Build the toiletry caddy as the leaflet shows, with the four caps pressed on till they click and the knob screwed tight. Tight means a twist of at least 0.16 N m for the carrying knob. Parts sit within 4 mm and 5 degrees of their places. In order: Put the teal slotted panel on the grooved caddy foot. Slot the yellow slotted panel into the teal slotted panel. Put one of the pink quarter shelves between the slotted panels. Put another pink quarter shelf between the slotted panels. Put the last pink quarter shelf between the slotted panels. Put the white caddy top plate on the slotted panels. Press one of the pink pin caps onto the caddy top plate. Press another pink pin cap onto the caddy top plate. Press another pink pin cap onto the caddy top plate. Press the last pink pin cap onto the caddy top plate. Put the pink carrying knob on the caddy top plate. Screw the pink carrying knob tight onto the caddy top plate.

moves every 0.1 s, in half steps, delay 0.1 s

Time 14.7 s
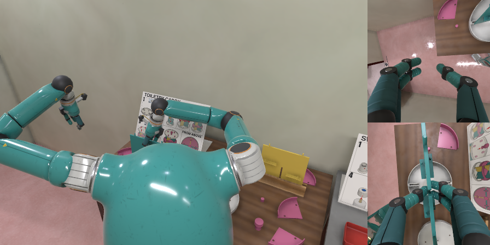C533 R451693503469594516548501588000t500493644i512508646m488509646e541656490 L375663503488594531574529439030t500524646i512477647m488477647e343631426

R502500500
hold
hold
R500514498506504498500e498496500
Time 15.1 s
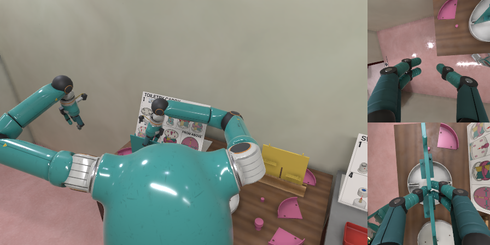C533 R451693503469594516548501588000t500493644i512508646m488509646e541657490 L375663503488594531574529439030t500524646i512477647m488477647e343631426

R500528496510508494500
R498528496508508494500
R498522496504504498500
R500520498
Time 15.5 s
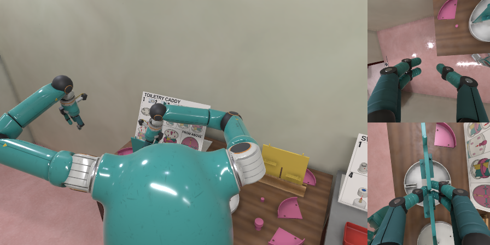C533 R451697503473594522552495585000t500493644i512508646m488509646e540657490 L375663503488594531574529439030t500524646i512477647m488477647e343631426

R502520500
R500522500
R500522500
R500514498
